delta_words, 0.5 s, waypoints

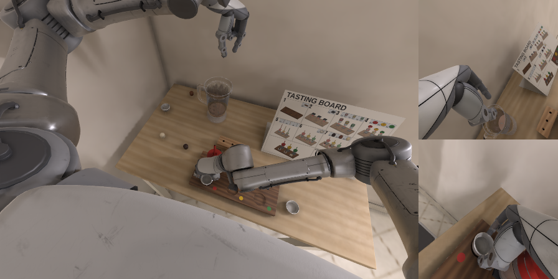R -14 681 227, 0 100 -1, -98 0 18, 31, tips 13 16 134, 16 78 136, 7 48 68, -12 46 60. L 60 273 473, 0 100 0, -78 0 -63, 12, tips 15 -31 134, 17 -71 135, 7 -47 80, -11 -44 71. Base. Head 21 58. Camera 726, 0 85 52, 100 0 0

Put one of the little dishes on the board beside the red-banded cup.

R down 4 tipaway 0 close 15t501513498i501488498m500500500r500500500 L right 0 tipaway 0 open 1t500500500i500500500m500500500r500500500 B500500500 E499499
